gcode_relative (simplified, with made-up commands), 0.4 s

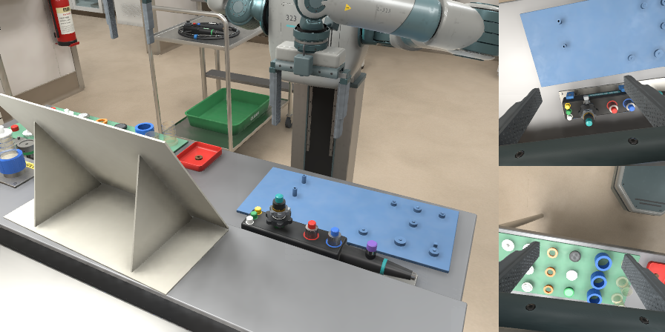R 344 -496 1131, 0 0 -100, 0 100 0, 128. L 609 172 1088, 0 0 -100, 2 100 0, 128. Base. Camera 1447 462 1520, -76 -39 -52, -45 89 -1

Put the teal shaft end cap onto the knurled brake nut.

M2
